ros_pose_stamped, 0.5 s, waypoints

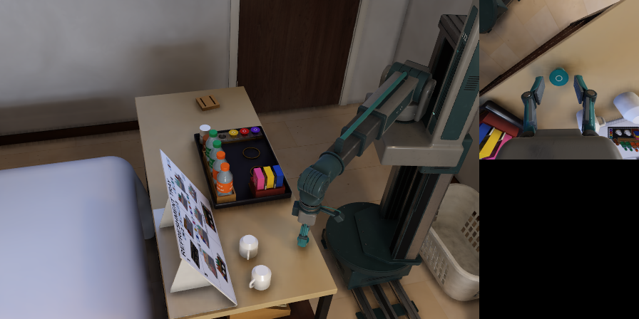R 455 530 48, 0 0 -100, 28 96 0, 54. Base. Camera 703 1532 1225, -3 -75 -66, -100 0 4
pose: {position: {x: 0.4554, y: 0.5298, z: 0.0479}, orientation: {x: 0.139, y: 0.990, z: 0.000, w: 0.001}}
gripper: {position: 0.0536}
base: {forward: 0.0000, left: 0.0000, turn_left: 0.000}

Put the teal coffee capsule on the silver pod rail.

pose: {position: {x: 0.4555, y: 0.5300, z: 0.0345}, orientation: {x: 0.139, y: 0.990, z: 0.000, w: 0.001}}
